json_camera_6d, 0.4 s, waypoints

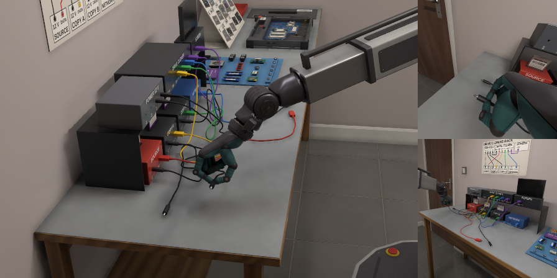R 12 112 1334, 0 100 4, -98 -1 20, 0, tips 18 37 104, 20 56 103, 7 32 69, -8 28 64, -17 31 56. Base. Camera 777, -4 -89 -46
{"arm": {"position": [0.012, 0.112, 1.334], "rotation": [-0.203, 0.043, -0.978, -0.979, -0.009, 0.203], "gripper": 0.000, "thumb": [0.018, 0.037, 0.104], "index": [0.020, 0.056, 0.103], "middle": [0.007, 0.032, 0.069], "ring": [-0.008, 0.028, 0.064], "little": [-0.017, 0.031, 0.056]}, "base": [0.000, 0.000, 0.000]}

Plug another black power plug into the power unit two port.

{"arm": {"position": [-0.010, 0.064, 1.342], "rotation": [-0.467, 0.006, -0.884, -0.873, -0.160, 0.460], "gripper": 0.001, "thumb": [0.020, 0.058, 0.088], "index": [0.023, 0.039, 0.091], "middle": [0.007, 0.032, 0.069], "ring": [-0.009, 0.028, 0.063], "little": [-0.017, 0.032, 0.056]}, "base": [0.000, 0.000, 0.000]}
